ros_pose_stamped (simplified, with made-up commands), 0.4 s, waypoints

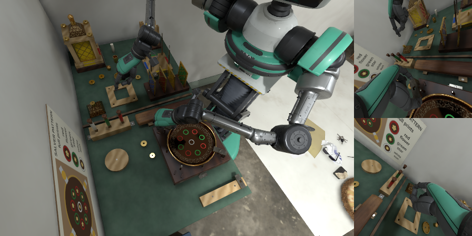R 499 -295 191, -1 -1 -100, 93 -37 0, 0, tips 33 78 95, 28 110 121, 5 40 64, -10 37 58, -22 37 54. L 503 -66 127, -1 1 -100, -41 91 1, 34, tips 15 -13 124, 15 -81 125, 6 -45 63, -11 -43 56, -22 -42 51. Base. Camera 755 188 805, -40 -31 -86, -71 70 8
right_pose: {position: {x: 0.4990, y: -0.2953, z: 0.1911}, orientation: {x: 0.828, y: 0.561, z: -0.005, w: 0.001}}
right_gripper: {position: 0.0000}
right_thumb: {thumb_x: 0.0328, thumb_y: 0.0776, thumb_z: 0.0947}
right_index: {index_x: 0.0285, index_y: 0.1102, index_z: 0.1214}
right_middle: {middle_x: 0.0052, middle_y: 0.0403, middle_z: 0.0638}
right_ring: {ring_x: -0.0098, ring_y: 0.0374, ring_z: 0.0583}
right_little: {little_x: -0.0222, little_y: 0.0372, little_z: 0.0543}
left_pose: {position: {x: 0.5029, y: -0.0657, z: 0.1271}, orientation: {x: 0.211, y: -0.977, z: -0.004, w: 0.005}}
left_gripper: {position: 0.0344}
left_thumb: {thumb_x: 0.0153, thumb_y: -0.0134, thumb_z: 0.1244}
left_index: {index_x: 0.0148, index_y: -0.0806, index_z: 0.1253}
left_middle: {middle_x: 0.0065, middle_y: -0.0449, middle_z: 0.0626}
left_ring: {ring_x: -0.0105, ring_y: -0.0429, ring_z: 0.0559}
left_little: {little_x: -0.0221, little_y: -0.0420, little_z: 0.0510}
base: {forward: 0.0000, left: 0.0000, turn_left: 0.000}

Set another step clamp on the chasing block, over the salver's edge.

right_pose: {position: {x: 0.4989, y: -0.2952, z: 0.1912}, orientation: {x: 0.828, y: 0.561, z: -0.005, w: 0.001}}
right_gripper: {position: 0.0005}
right_thumb: {thumb_x: 0.0327, thumb_y: 0.0770, thumb_z: 0.0953}
right_index: {index_x: 0.0289, index_y: 0.1103, index_z: 0.1214}
right_middle: {middle_x: 0.0052, middle_y: 0.0400, middle_z: 0.0634}
right_ring: {ring_x: -0.0099, ring_y: 0.0375, ring_z: 0.0582}
right_little: {little_x: -0.0220, little_y: 0.0376, little_z: 0.0547}
left_pose: {position: {x: 0.5042, y: -0.0659, z: 0.1233}, orientation: {x: 0.211, y: -0.977, z: -0.007, w: 0.008}}
left_gripper: {position: 0.0189}
left_thumb: {thumb_x: 0.0164, thumb_y: -0.0329, thumb_z: 0.1214}
left_index: {index_x: 0.0165, index_y: -0.0619, index_z: 0.1223}
left_middle: {middle_x: 0.0065, middle_y: -0.0449, middle_z: 0.0630}
left_ring: {ring_x: -0.0107, ring_y: -0.0432, ring_z: 0.0556}
left_little: {little_x: -0.0217, little_y: -0.0420, little_z: 0.0511}
base: {forward: 0.0001, left: 0.0002, turn_left: 0.000}
